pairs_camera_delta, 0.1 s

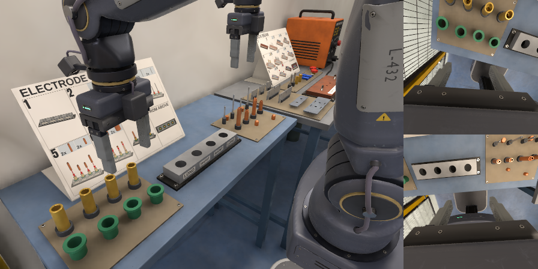R 115 -208 676, 1 87 50, 63 -39 67, 76. L -130 31 426, 1 87 50, 48 -44 76, 77. Base. Camera 448, 0 -86 -50

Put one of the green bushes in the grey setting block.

R: position x=+3 y=-10 z=+51 rotation rx=+0.4 ry=-0.1 rz=+0.4 grip=-40 | L: position x=+6 y=+10 z=+46 rotation rx=+0.3 ry=-6.7 rz=-3.5 grip=-21 | base forward=+0 left=+0 turn_left=+0.0
